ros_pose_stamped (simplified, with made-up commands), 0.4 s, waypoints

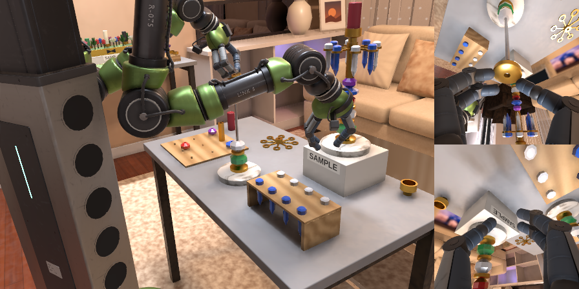R 338 -438 179, 31 14 -94, -42 91 0, 31, tips 0 -24 146, 12 24 147, -12 24 147. L 398 -156 324, 11 -41 -90, 99 14 6, 25, tips 0 21 129, 12 -25 131, -12 -17 128. Base. Camera -498 -659 538, 77 51 -39, 52 -85 -7
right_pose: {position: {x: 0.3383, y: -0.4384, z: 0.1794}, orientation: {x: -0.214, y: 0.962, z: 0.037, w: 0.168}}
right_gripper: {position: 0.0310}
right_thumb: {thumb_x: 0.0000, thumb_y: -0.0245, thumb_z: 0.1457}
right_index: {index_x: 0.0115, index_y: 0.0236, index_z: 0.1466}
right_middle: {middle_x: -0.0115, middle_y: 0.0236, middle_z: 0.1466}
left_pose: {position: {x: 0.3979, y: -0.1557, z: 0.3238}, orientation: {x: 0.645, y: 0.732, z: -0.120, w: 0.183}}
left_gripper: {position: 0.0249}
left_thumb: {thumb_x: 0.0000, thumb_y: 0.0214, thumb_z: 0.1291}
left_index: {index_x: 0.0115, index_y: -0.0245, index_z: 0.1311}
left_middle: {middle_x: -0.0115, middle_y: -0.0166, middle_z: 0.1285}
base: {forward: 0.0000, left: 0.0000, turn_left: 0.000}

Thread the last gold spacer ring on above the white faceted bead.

right_pose: {position: {x: 0.3384, y: -0.4386, z: 0.1793}, orientation: {x: -0.214, y: 0.962, z: 0.037, w: 0.168}}
right_gripper: {position: 0.0314}
right_thumb: {thumb_x: 0.0000, thumb_y: -0.0248, thumb_z: 0.1458}
right_index: {index_x: 0.0115, index_y: 0.0239, index_z: 0.1465}
right_middle: {middle_x: -0.0115, middle_y: 0.0239, middle_z: 0.1465}
left_pose: {position: {x: 0.3862, y: -0.1648, z: 0.3315}, orientation: {x: 0.645, y: 0.732, z: -0.122, w: 0.181}}
left_gripper: {position: 0.0100}
left_thumb: {thumb_x: 0.0000, thumb_y: 0.0161, thumb_z: 0.1259}
left_index: {index_x: 0.0115, index_y: -0.0155, index_z: 0.1278}
left_middle: {middle_x: -0.0115, middle_y: -0.0174, middle_z: 0.1286}
base: {forward: 0.0003, left: 0.0001, turn_left: 0.000}
